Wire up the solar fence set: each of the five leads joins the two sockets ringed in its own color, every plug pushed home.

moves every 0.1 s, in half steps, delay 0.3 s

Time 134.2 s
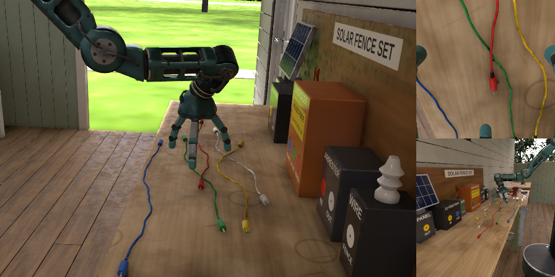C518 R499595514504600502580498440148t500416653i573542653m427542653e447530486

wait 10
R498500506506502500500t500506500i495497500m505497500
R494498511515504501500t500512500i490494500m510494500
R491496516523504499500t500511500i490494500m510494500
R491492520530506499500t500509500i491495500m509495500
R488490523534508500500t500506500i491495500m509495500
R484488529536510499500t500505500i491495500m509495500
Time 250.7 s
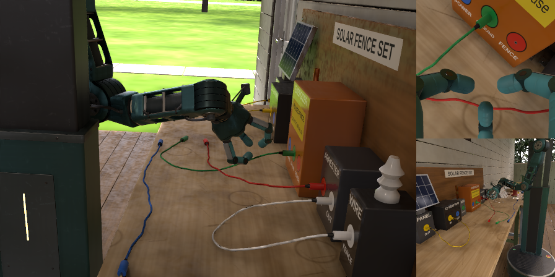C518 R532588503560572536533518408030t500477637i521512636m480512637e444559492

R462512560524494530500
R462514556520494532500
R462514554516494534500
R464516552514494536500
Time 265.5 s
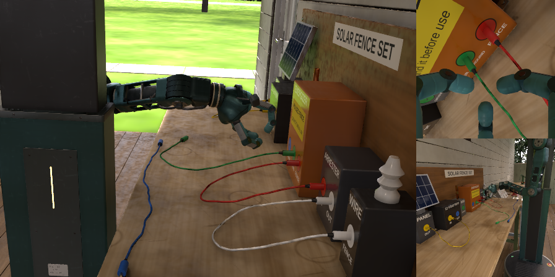C518 R537584516568573512428569488030t500476636i520511636m480511636e426563534

R442506575502458498500
R441508571502458498500
R441508569500460498500
R439510569500460500500
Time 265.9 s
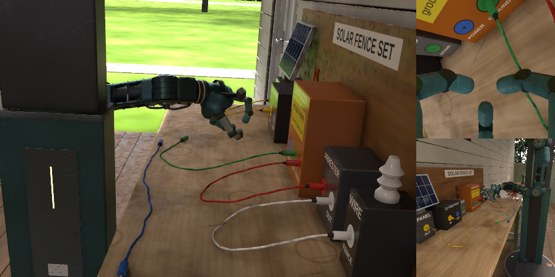C518 R525584533563571531436570470030t500476636i520511636m480511636e418563538

R439510567500460502500
R439512563498460502500
R439512561498460502500
R437512557496460502500
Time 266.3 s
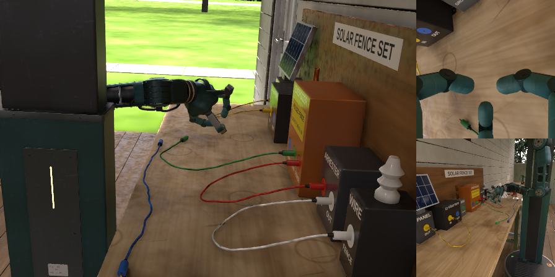C518 R512586548552571548448571452030t500476636i520511636m480511636e413563540

R437514553494462502500
R439516549492462504500
R443520549490464506500
R455530549490470506500
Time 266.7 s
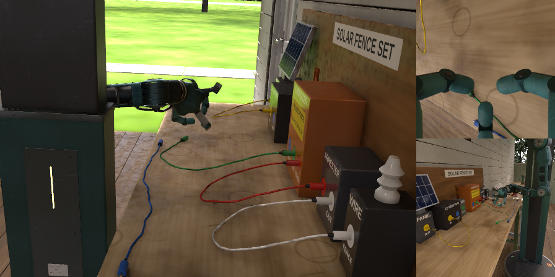C518 R498589561535572559463569438030t500476636i520511636m480511636e410562541

R469540549492478504500
R485540540496486502500
R495532528
R502518514
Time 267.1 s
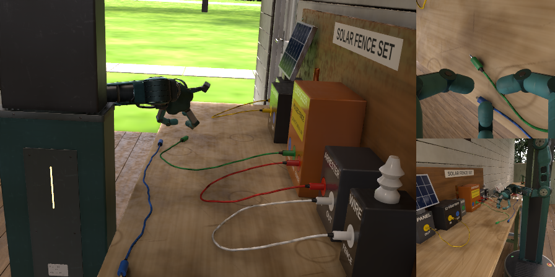C518 R486593572518578560479563425030t500476636i520511636m480511636e408562540

R500506506500500500500
R500500500
hold
R502500502
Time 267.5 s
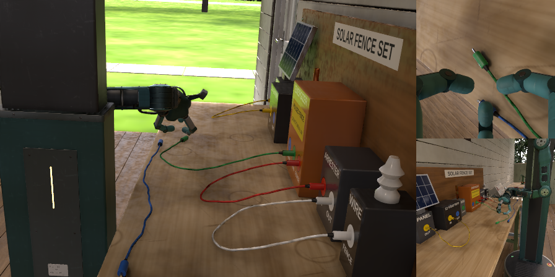C518 R484600578513579560483561423030t500476636i520511636m480511636e408562538

R504508512500502500500
R506518524
R505530534502502500500
R507536538502504500500
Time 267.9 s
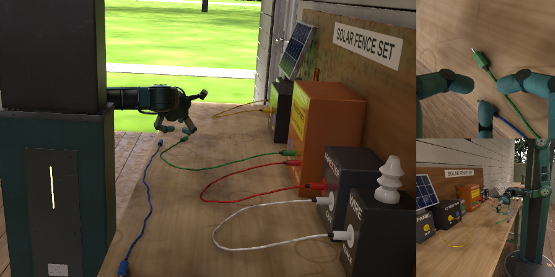C518 R484600579513579560483561423030t500476636i520511636m480511636e408562538

R505538536
R505534530500502500500
R506526520
R504518514500502500500t500503500i498499500m502499500
